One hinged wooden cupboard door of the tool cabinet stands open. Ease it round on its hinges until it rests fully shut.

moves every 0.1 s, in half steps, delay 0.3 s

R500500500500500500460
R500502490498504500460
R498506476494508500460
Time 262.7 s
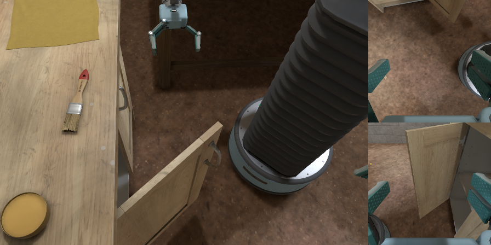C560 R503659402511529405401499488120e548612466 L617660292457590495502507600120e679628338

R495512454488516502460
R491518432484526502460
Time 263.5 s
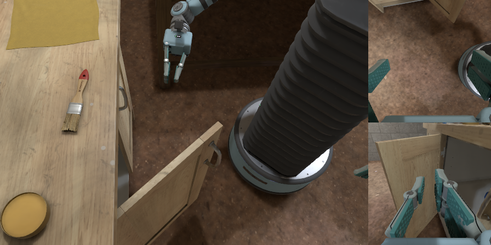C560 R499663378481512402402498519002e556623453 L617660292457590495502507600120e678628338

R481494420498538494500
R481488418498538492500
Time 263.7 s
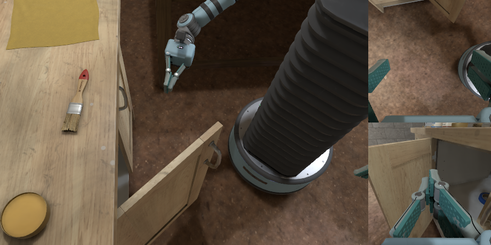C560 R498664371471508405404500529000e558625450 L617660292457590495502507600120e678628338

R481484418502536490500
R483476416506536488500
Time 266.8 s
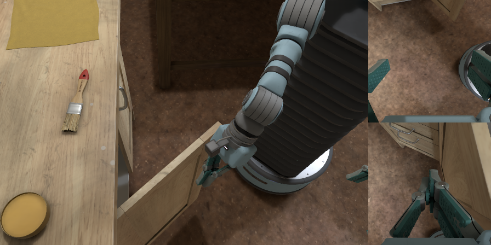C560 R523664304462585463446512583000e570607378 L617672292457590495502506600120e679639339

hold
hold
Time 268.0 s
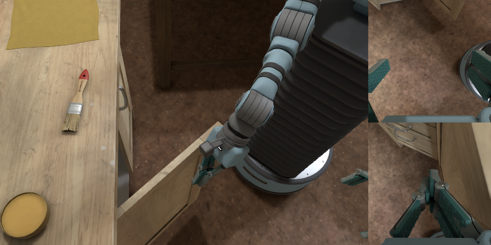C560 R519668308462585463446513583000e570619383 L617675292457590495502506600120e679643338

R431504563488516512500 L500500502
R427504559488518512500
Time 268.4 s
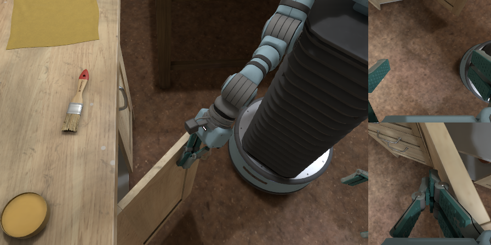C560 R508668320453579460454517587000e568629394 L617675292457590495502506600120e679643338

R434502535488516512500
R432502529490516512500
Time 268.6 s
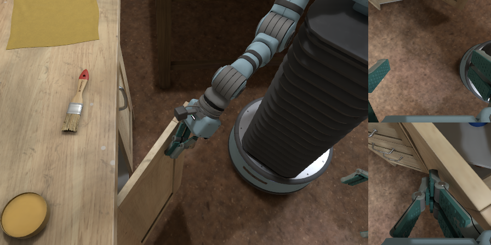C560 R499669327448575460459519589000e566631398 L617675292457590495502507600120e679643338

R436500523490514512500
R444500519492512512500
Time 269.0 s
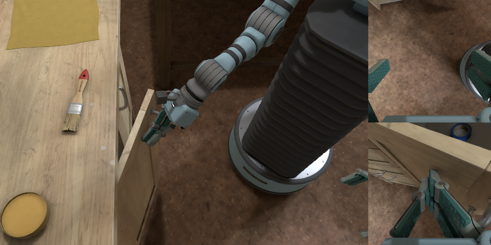C560 R485669334437567460467524592000e560631402 L617675292457590495502507600120e679643338

R462500506494508508500
R470500504496506506500
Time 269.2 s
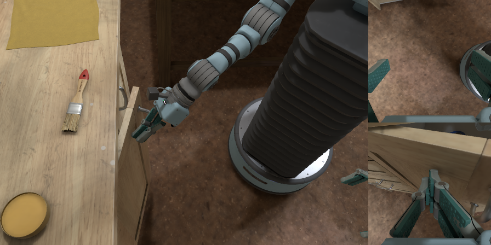C560 R480669335434564461470525592000e558630402 L617675292457590495502507600120e679643338

R478500502498506504500
R486500502
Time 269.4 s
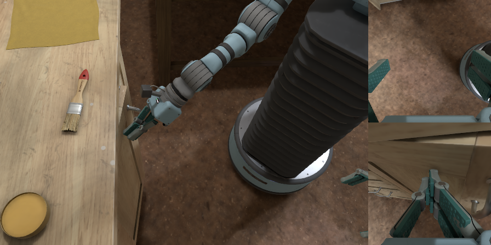C560 R473669337430560462473527592000e555627401 L617675292457590495502507600120e679643338

R492498500498502502500
hold
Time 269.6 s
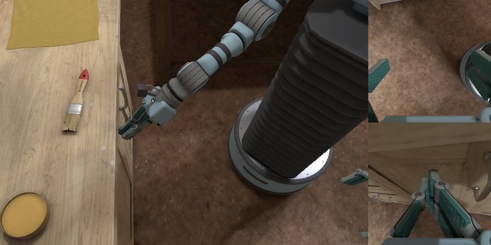C560 R470669337428558463474528593000e553624400 L617675292457590495502507600120e679643338

R500500500500500500500
hold
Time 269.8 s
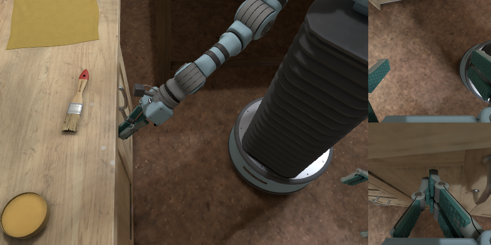C560 R469669337427558463475528593000e553623400 L617675292457590495502507600120e679643338

hold
R516496500
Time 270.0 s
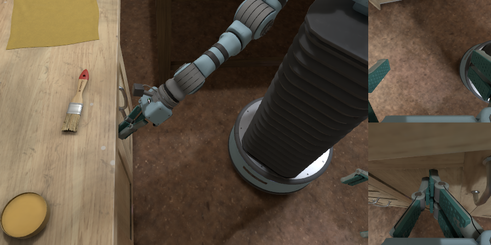C560 R469669337427557463475528593000e553623400 L617675292457590495502507600120e679643338

R534492502502500498540
R558486507504500494540
R576478509506500488540
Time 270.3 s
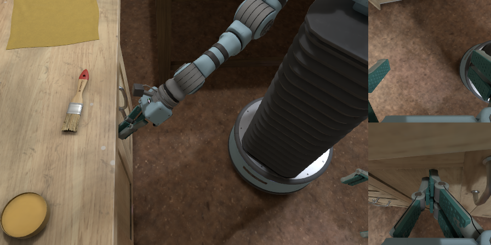C560 R470669337427558463476528593000e554625400 L617675292457590495502507600120e679643338

R586470511510500480540
R582468509514500474540
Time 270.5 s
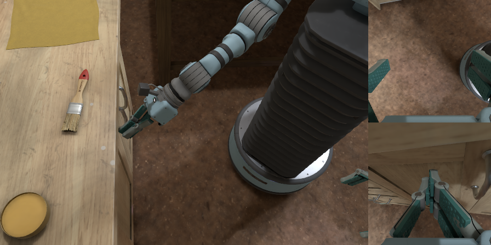C560 R476668338428560464476527593006e558630403 L617675292457590495502507600120e679643338

R562474505512500474540
R540482502510500480540
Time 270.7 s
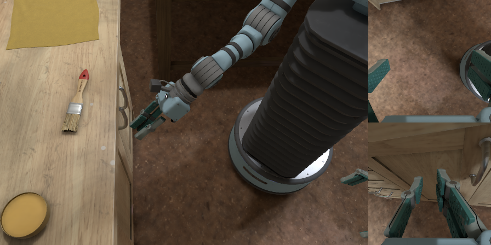C560 R485664339433566466478526594042e563634404 L617675292457590495502507600120e679643338

R518492502506500490540
R506496502502500496526
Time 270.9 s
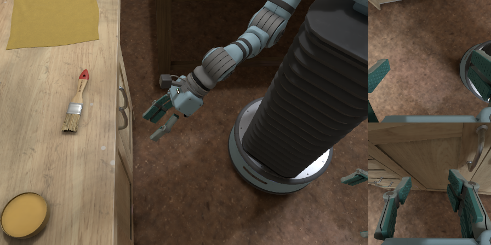C560 R492661340438572468480524595067e564634403 L617675292457590495502507600120e679643338

hold
R500500500
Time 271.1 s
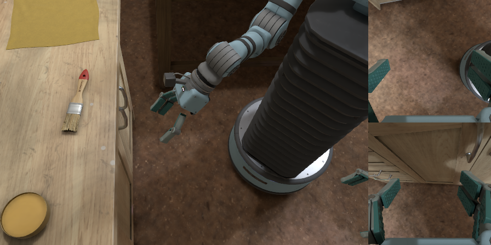C560 R495660340442576471481522596112e565634401 L617675292457590495502507600120e679643338

hold
hold
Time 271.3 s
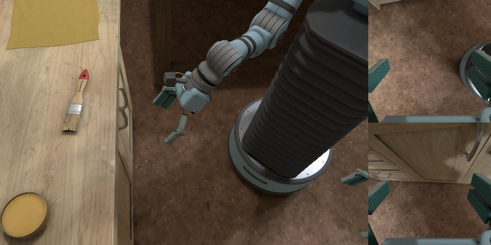C560 R495660340443577471481522596120e565633401 L617675292457590495502507600120e679643338

hold
hold
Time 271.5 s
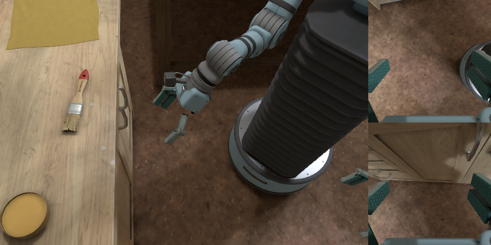C560 R495660340443577471481522596120e565633401 L617675292457590495502507600120e679643338

hold
hold
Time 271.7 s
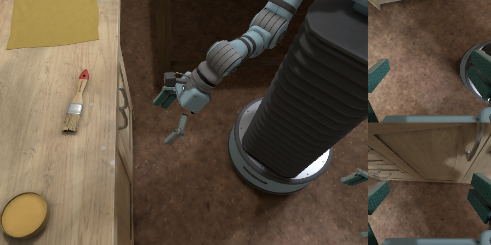C560 R495660340443577471481522596120e565633401 L617675292457590495502507600120e679643338

hold
hold
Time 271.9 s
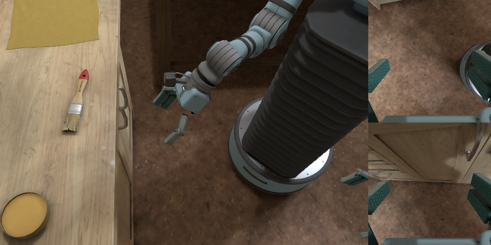C560 R495660340443577471481522596120e565633401 L617675292457590495502507600120e679643338

hold
hold
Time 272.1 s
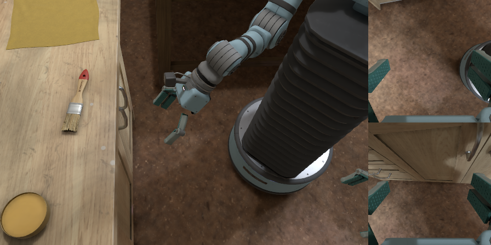C560 R495660340443577471481522596120e565633401 L617675292457590495502507600120e679643338

done
